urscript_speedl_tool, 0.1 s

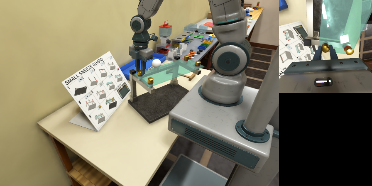R -4 382 757, -3 100 4, 72 5 -69, 25. Base. Camera 630, -1 56 83, 100 2 0

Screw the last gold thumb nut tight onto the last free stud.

speedl(in_tool([0.000, 0.000, 0.000, 0.00, 0.01, 1.99]), a=5)
rq_move(255)
set_base([0.000, 0.000, 0.00])
